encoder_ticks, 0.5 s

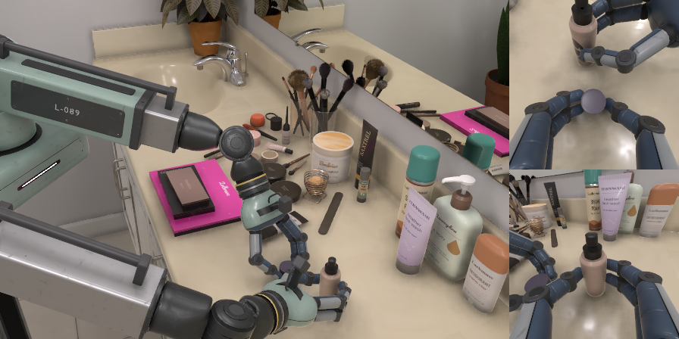R joints -15 71 197 78 -50 -8, 693 200 45, 33 87 -36, 94 -35 0, 27, tips 0 -22 145, 12 22 147, -12 22 146. L joints 17 76 44 33 -53 29, 608 232 24, 53 -29 -80, -48 -88 0, 26, tips 0 22 145, 12 -22 146, -12 -22 146. Torso joints 645. Camera 820 -417 668, -33 78 -53, 92 39 0
1872,2856,197,2937,1474,1960,27,0,-22,145,12,22,147,-12,22,146,2245,2907,44,2428,1447,2373,26,0,22,145,12,-22,146,-12,-22,146,645

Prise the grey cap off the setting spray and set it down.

1872,2856,197,2937,1474,1961,13,0,-1,137,12,5,141,-12,6,141,2245,2906,44,2428,1448,2372,40,0,30,145,12,-29,147,-12,-29,146,645
